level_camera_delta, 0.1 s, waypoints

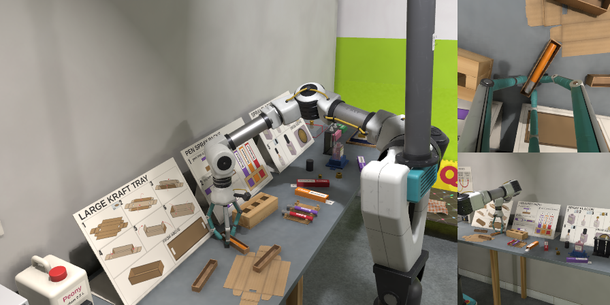R -51 807 1178, 0 100 0, -78 0 -63, 30, tips 0 -23 199, 17 11 199, -17 11 199. Base. Camera 1621, -2 39 92, 100 5 0

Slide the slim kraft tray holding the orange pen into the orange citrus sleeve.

R500487499500500500484t500504499i496496499m502497500 B500500500
